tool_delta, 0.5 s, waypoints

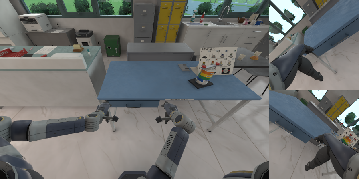R 206 586 366, 0 97 24, 1 -24 97, 96, tips 15 -12 123, 21 106 124, 4 106 125, -13 107 122, -27 101 104. L -183 606 384, 0 97 24, -1 24 -97, 96, tips 15 12 123, 21 -106 124, 4 -106 126, -12 -107 121, -28 -105 102. Base. Head 0 44. Camera 1479, 0 70 72, 100 0 0

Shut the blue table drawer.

done
